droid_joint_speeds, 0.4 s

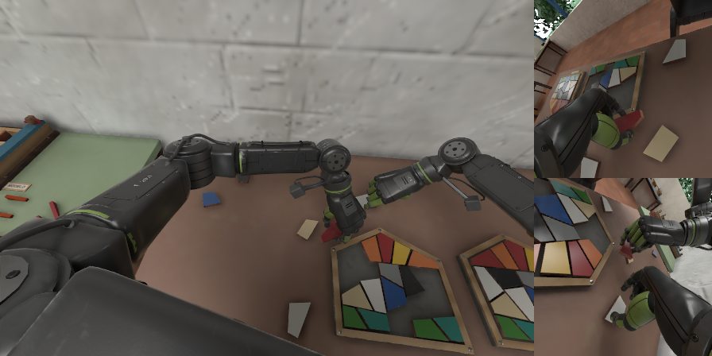R joints 67 38 -78 67 115 -78 -109, 508 -177 59, 16 14 -98, -58 81 2, 29, tips 15 16 124, 16 77 125, 6 43 74, -10 40 66, -21 39 60. L joints 66 11 -82 83 94 -73 -64, 384 -69 59, 7 5 -100, 64 77 9, 17, tips 15 -25 124, 15 -68 125, 6 -45 63, -10 -43 56, -22 -42 51. Torso joints 463. Base. Camera 96 22 605, 58 19 -79, 31 -95 0

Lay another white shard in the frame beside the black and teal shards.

[-0.01, -0.16, -0.05, -0.18, -0.03, 0.32, 0.19, 0.69, 0.000, 0.000, 0.000, 0.000, 0.000, 0.000, 0.000, 0.000, 0.000, 0.000, 0.000, 0.000, 0.000, 0.000, 0.000, 0.03, -0.62, -0.11, -0.58, 0.08, -0.33, -0.75, 0.98, -0.002, -0.001, -0.002, 0.000, 0.000, 0.000, 0.000, 0.000, 0.000, 0.000, 0.000, 0.000, 0.000, 0.000, 0.000, 0.000, 0.000, 0.000, 0.000]
